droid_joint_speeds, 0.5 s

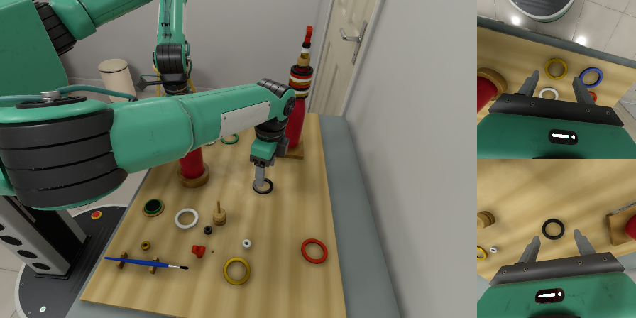R joints 99 7 -113 66 -73 74 -105, 695 1 65, 1 0 -100, 35 94 0, 70. L joints 112 44 -121 129 93 -68 80, 433 184 63, -1 0 -100, 0 100 0, 70. Torso joints 550. Base. Camera 659 -464 542, -5 73 -69, 100 8 1

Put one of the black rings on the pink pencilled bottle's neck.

[-0.03, 0.02, -0.01, 0.01, -0.02, -0.03, 0.00, 0.36, 0.00, 0.00, 0.00, 0.00, 0.00, 0.00, 0.00, 0.36, 0.000, 0.000, 0.000, 0.000]
